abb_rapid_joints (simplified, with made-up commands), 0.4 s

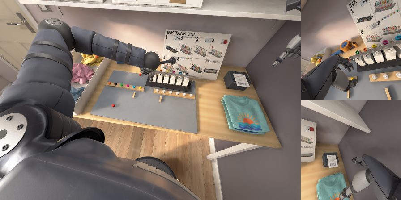R joints 96 34 -80 72 -123 88 -118, 701 -259 343, 0 0 -100, 89 -46 0, 96, tips 15 -12 123, 21 106 124, 4 106 125, -13 107 122, -28 104 102. L joints 96 48 -114 112 50 -81 111, 546 256 142, 1 0 -100, -79 -62 0, 28, tips 15 -25 124, 24 -69 126, 7 -69 125, -10 -40 64, -22 -40 57. Torso joints 725. Base. Head 27 56. Camera 114 33 624, 50 25 -83, 46 -89 0
T_ROB_R: MoveAbsJ [96.2,34.2,-79.8,71.8,-122.7,87.5,-118.2], v10, fine, tool0;
T_ROB_R: g_MoveTo 96.0;
T_ROB_R: Set_thumb [15.0,-12.0,123.1];
T_ROB_R: Set_index [21.1,105.7,124.2];
T_ROB_R: Set_middle [4.0,106.3,125.3];
T_ROB_R: Set_ring [-12.5,106.7,121.6];
T_ROB_R: Set_little [-28.1,104.4,102.2];
T_ROB_L: MoveAbsJ [96.0,47.5,-113.9,111.5,49.7,-81.1,111.5], v10, fine, tool0;
T_ROB_L: g_MoveTo 28.4;
T_ROB_L: Set_thumb [15.1,-25.3,124.3];
T_ROB_L: Set_index [24.1,-68.6,125.9];
T_ROB_L: Set_middle [6.5,-68.9,125.4];
T_ROB_L: Set_ring [-9.8,-40.5,64.2];
T_ROB_L: Set_little [-21.9,-39.7,57.3];
Set_torso [725.1];
Set_base [0.0,0.0,0.0];
Set_head [27.1,56.1];

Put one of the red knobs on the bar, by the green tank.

T_ROB_R: MoveAbsJ [96.3,34.2,-79.8,71.9,-122.7,87.7,-118.2], v10, fine, tool0;
T_ROB_L: MoveAbsJ [92.2,60.5,-116.7,125.1,45.2,-90.8,127.4], v300, fine, tool0;
T_ROB_L: Set_thumb [15.2,-25.1,124.3];
T_ROB_L: Set_index [23.8,-67.9,125.8];
T_ROB_L: Set_middle [6.5,-68.4,125.4];
T_ROB_L: Set_ring [-9.8,-40.3,66.0];
T_ROB_L: Set_little [-21.5,-39.6,58.3];
Set_torso [723.0];
